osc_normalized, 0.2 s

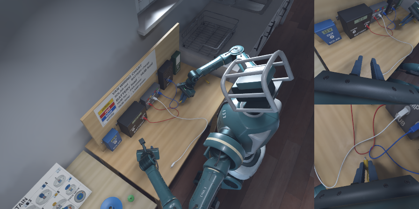R 462 -137 85, 15 38 -91, 93 -36 1, 12. L 394 323 217, 45 -50 -74, -76 -66 -1, 25. Base. Camera 6 647 1314, 39 -44 -81, -81 -58 -7

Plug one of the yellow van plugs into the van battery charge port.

[0.017, 0.140, 0.003, -0.002, 0.002, -0.214, 1.00, 0.000, 0.000, 0.000, 0.000, 0.000, 0.000, 0.55, 0.000, 0.000, 0.000]
